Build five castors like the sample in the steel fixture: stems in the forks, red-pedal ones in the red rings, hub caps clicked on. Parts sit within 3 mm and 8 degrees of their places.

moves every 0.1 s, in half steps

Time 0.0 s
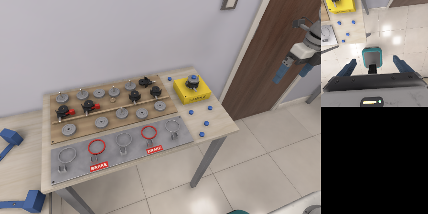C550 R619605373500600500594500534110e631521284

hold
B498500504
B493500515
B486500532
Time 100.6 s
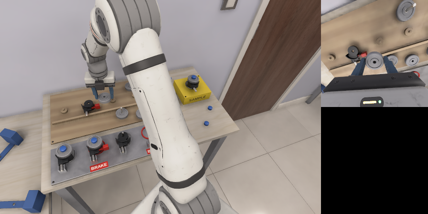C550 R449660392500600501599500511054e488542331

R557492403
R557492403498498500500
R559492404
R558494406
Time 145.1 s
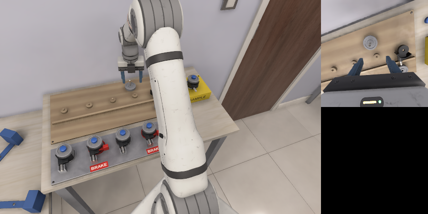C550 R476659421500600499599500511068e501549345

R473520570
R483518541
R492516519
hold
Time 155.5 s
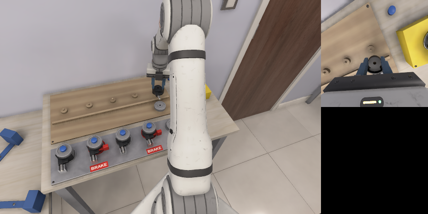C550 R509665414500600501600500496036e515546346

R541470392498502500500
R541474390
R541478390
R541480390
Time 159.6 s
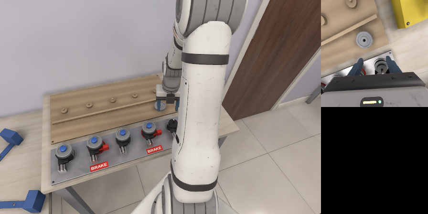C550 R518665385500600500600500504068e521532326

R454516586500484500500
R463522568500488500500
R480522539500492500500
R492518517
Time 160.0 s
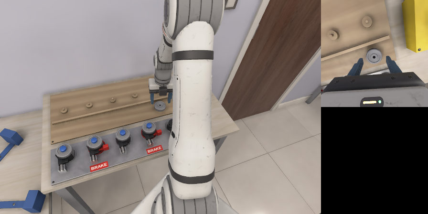C550 R511669397501600499599500512068e517539337

R499510504
hold
hold
hold
R500516500
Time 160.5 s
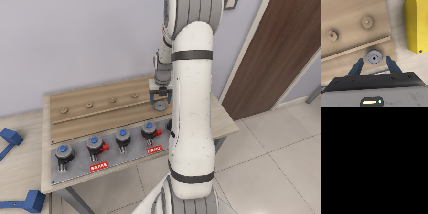C550 R511670397500600500599500512068e517540338

R498530500
R498532500
R498520500
R500508498
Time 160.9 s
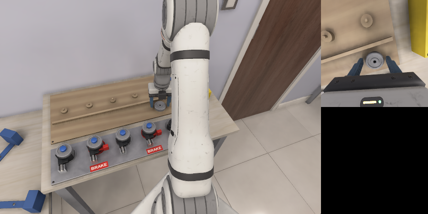C550 R511676397500600500599500511068e516542341

hold
hold
R500500500500500502476
hold
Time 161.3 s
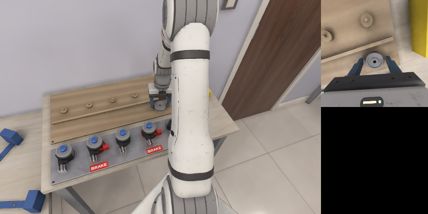C550 R511676397500600500599500512068e516542341

hold
hold
hold
hold
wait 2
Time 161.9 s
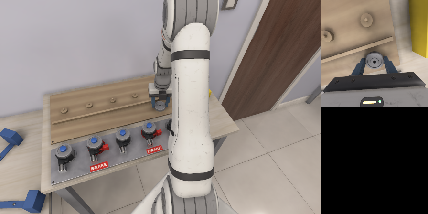C550 R511676397500600500599500512054e516542341

R502476498
R504452493
R514428472
R527422448
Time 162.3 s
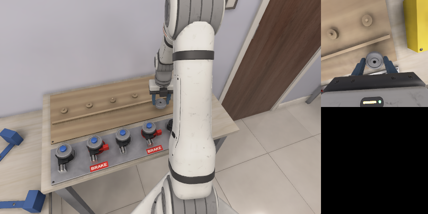C550 R512670396500600500599501512054e517537335

R541434423
R550456408
R548478406
R544492417
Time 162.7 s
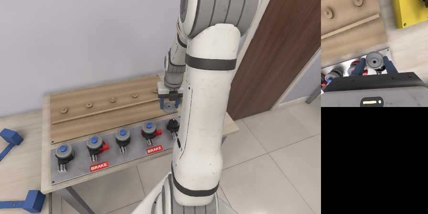C550 R520658380499600500599501511054e522527318

R531506441
R517516467
R507520487
R503520496
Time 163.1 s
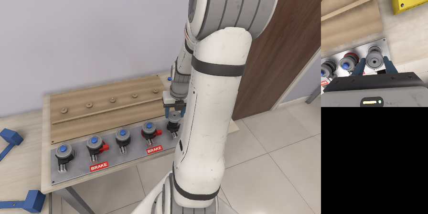C550 R525660369500600500599500512054e524526315

R500516500
R500514500
hold
R500504500
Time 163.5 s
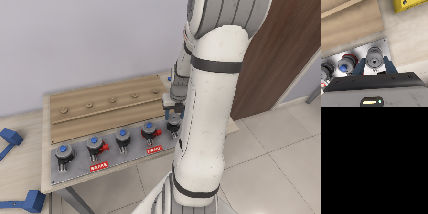C550 R525663369500600500599500512054e524527317

hold
hold
hold
R500512500
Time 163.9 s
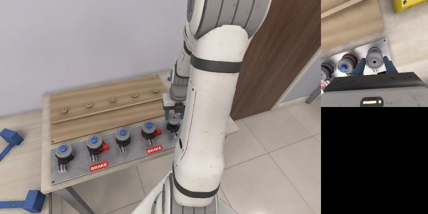C550 R525663369500600500599500512054e524527317

R500526500
R500530500
R500520500
R500508498
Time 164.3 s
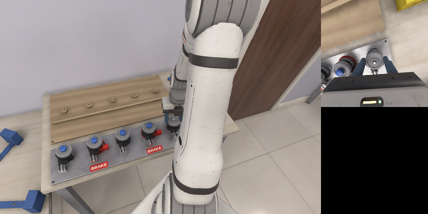C550 R525668369500600500599500512054e524529322

hold
R500502500
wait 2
R500502500500500500512
hold
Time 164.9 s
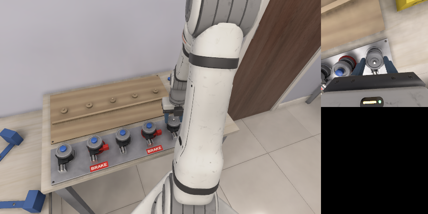C550 R525668369500600500599500511054e524529322

hold
hold
hold
hold
R500478502500500500467
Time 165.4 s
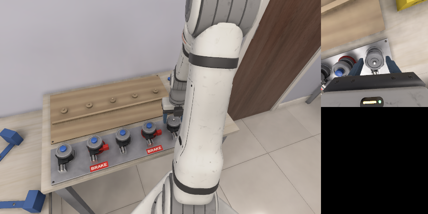C550 R525668369500600500599500511066e524529322

R500454508
R501438535
R501440564
R499456592
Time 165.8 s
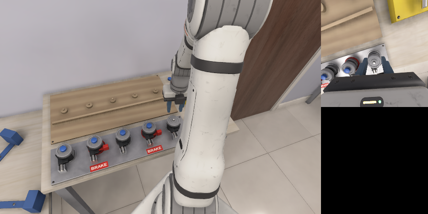C550 R525657378500600500599500512036e524527317

R499474606
R499492612
R500504616
R500510616
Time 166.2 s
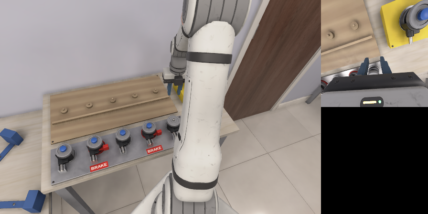C550 R525655398500600499599501512033e524533329

R500512616
R501514615
R501516615
R499520612502500498500
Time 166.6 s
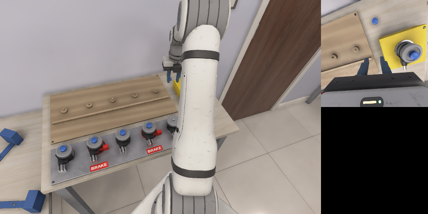C550 R526658424500600499599501512033e524545345

R499524612
R500534608
R501544602
R500552578
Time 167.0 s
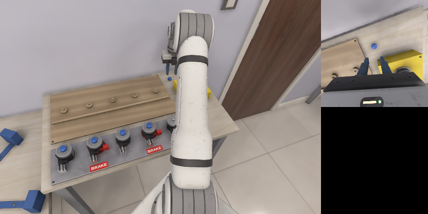C550 R526664443500600499599500512033e524563360

R500554551
R499542524
R500526508
R502512500
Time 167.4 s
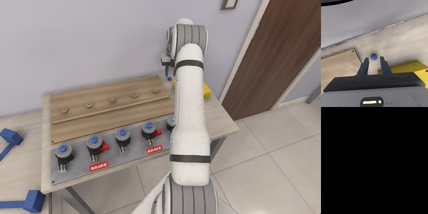C550 R526673450500600500599500512033e524573366

hold
R500500500
hold
hold
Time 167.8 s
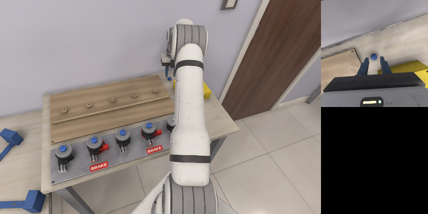C550 R526673450500600500599500512033e524573366

hold
R498516502
R496532501
R496534501
R498522500
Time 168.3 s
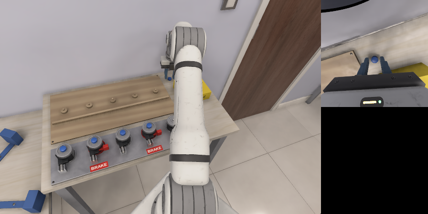C550 R525678450500600500599500512033e524576368

hold
hold
R500500500
R502500500500500500477
hold
